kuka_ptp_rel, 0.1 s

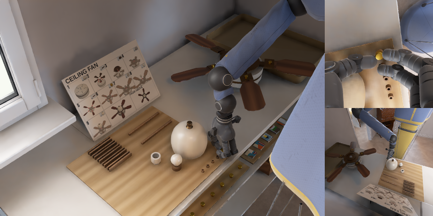R joints 74 18 -116 110 -66 -25 3, 512 6 824, 0 0 -100, -100 6 0, 4, tips 0 -15 158, 15 15 161, -15 8 158. Torso joints 915. Base. Camera -250 747 1996, 64 -39 -66, -55 -84 -3

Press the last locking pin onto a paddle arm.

GRIP(0.0)
